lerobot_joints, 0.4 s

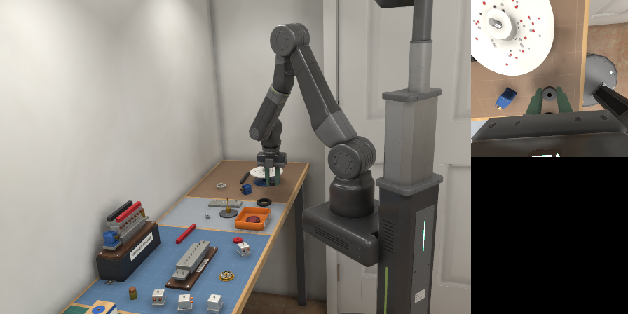R joints -17 38 110 0 32 -114, 439 47 46, 0 0 -100, -76 -65 0, 27. Torso joints 429. Camera -888 990 688, 82 -48 -31, -53 -85 -7
{"j1.pos": -16.7, "j2.pos": 37.7, "j3.pos": 109.8, "j4.pos": 0.3, "j5.pos": 32.4, "j6.pos": -114.2, "grip.pos": 24, "t1.pos": 429.1}

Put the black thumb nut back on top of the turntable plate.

{"j1.pos": -14.8, "j2.pos": 31.5, "j3.pos": 105.2, "j4.pos": 0.2, "j5.pos": 43.3, "j6.pos": -125.1, "grip.pos": 1, "t1.pos": 429.0}
